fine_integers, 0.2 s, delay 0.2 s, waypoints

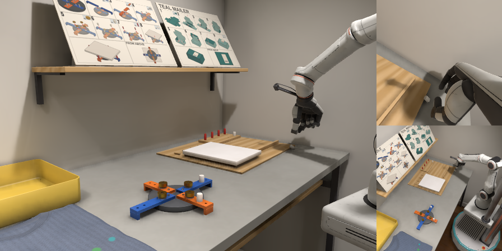R 555 -214 76, 14 4 -99, 27 -96 0, 13, tips 24 42 154, 25 91 157, 9 62 106, -14 57 93, -30 55 85. Base. Camera -278 972 358, 81 -56 -18, -57 -82 0
55469,-21408,7622,-30859,-4270,-2285,1274,2394,4236,15426,2496,9074,15668,915,6207,10554,-1425,5742,9348,-3013,5542,8475,0,0,0

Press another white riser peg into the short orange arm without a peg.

57018,-20786,7541,-31237,-3761,4203,1302,2407,4214,15443,2493,9140,15659,913,6217,10575,-1446,5751,9283,-2969,5544,8470,13,-67,1
